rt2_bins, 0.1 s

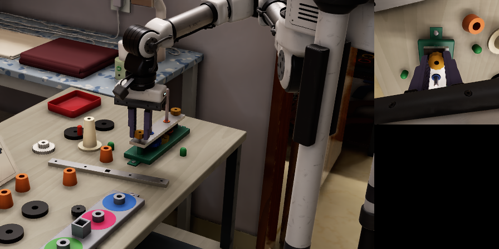R 584 137 70, 1 1 -100, 87 50 1, 23. Base. Camera -397 1015 716, 62 -66 -43, -71 -70 4

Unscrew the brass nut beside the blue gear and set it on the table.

0 128 128 128 128 128 170 255 128 128 128
